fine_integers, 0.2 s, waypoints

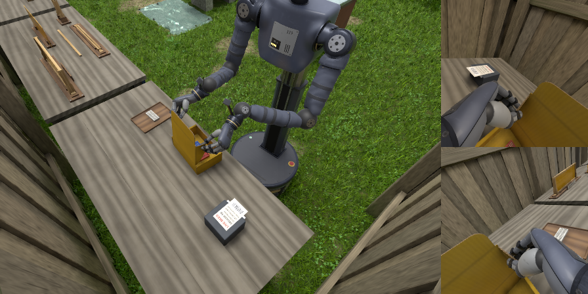R 613 -193 162, 78 37 -50, 43 -90 0, 0, tips 16 37 124, 21 52 126, 4 51 124, -13 54 121, -28 49 110. L 641 12 163, 66 -56 -50, -65 -76 0, 2, tips 17 -38 125, 21 -57 126, 4 -54 126, -12 -51 121, -28 -50 109. Base. Camera 1095 489 1005, -46 -40 -79, -66 75 1
61307,-19280,16194,-24804,-5647,-14354,0,1599,3659,12400,2129,5166,12592,374,5138,12446,-1266,5436,12139,-2789,4926,10959,64124,1180,16285,23030,-8448,13375,235,1701,-3771,12470,2078,-5658,12624,372,-5355,12642,-1239,-5137,12060,-2799,-4956,10936,0,0,0

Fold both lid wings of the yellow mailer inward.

61454,-17671,15781,-25183,-4929,-14571,0,1692,4717,12054,2063,4504,12340,377,5090,12423,-1263,5477,12123,-2783,4922,10959,63727,-500,15872,23465,-7803,13626,0,1597,-4882,12106,2013,-4773,12287,413,-4794,12371,-1245,-5151,12061,-2793,-4952,10936,17,0,-2
